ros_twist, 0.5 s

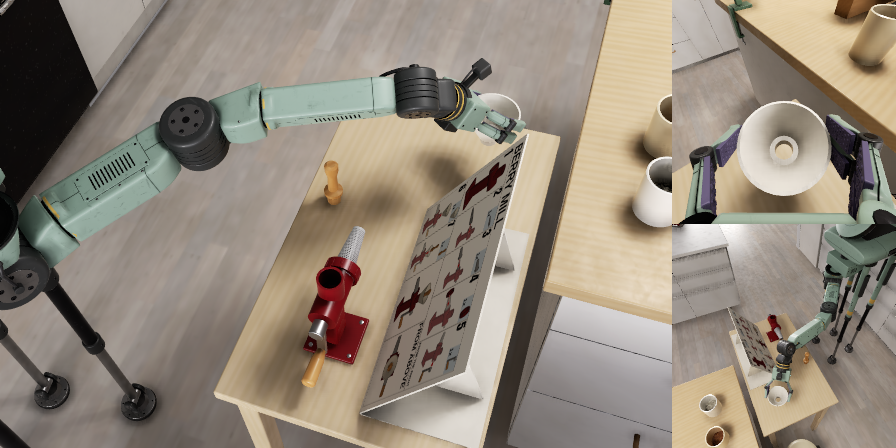R 942 497 140, 52 54 -66, 72 -69 0, 97. Base. Camera 929 -491 1178, -17 55 -82, 97 22 -5

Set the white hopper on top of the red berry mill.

twist: {linear: {x: -0.060, y: -0.090, z: 0.062}, angular: {x: -0.13, y: 0.10, z: -0.34}}
gripper: {position: 0.095}
cmd_vel: {linear: {x: 0.000, y: 0.000}, angular: {z: 0.000}}
